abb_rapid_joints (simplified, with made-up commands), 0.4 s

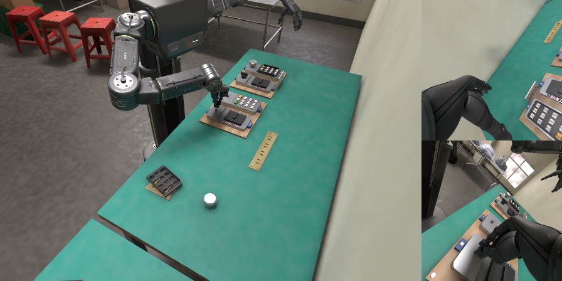R joints 74 42 -89 120 96 -56 -38, 355 -29 87, 1 0 -100, -32 95 0, 1, tips 14 30 104, 20 45 106, 3 44 105, -8 35 47, -18 35 43. L joints -64 64 91 126 89 -81 10, 327 465 265, 0 0 -100, -100 0 0, 81, tips 13 10 103, 18 -89 104, 3 -90 105, -11 -90 102, -24 -88 86. Torso joints 695. Base. Camera 985 -664 763, -50 48 -72, 69 73 0
T_ROB_R: MoveAbsJ [73.9,42.4,-89.3,119.9,95.9,-56.1,-38.2], v10, fine, tool0;
T_ROB_R: g_MoveTo 1.5;
T_ROB_R: Set_thumb [13.7,30.4,103.7];
T_ROB_R: Set_index [19.6,45.3,106.0];
T_ROB_R: Set_middle [2.7,43.7,104.8];
T_ROB_R: Set_ring [-8.5,35.1,47.2];
T_ROB_R: Set_little [-18.2,35.1,42.9];
T_ROB_L: MoveAbsJ [-63.8,63.5,91.5,126.3,89.1,-80.6,10.0], v10, fine, tool0;
T_ROB_L: g_MoveTo 80.6;
T_ROB_L: Set_thumb [12.7,10.4,103.3];
T_ROB_L: Set_index [17.7,-89.1,104.2];
T_ROB_L: Set_middle [3.4,-89.6,105.2];
T_ROB_L: Set_ring [-10.5,-90.1,102.1];
T_ROB_L: Set_little [-23.7,-87.9,85.7];
Set_torso [695.0];
Set_base [0.0,0.0,0.0];

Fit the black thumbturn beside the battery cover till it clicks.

T_ROB_R: MoveAbsJ [72.5,42.6,-89.8,119.1,96.0,-55.8,-40.2], v30, fine, tool0;
T_ROB_R: g_MoveTo 0.0;
T_ROB_R: Set_thumb [13.7,58.4,89.7];
T_ROB_R: Set_index [15.7,27.6,97.5];
T_ROB_R: Set_middle [4.4,31.5,97.6];
T_ROB_R: Set_ring [-8.5,36.1,47.2];
T_ROB_R: Set_little [-17.9,35.1,42.7];
Set_base [0.2,-0.1,0.0];
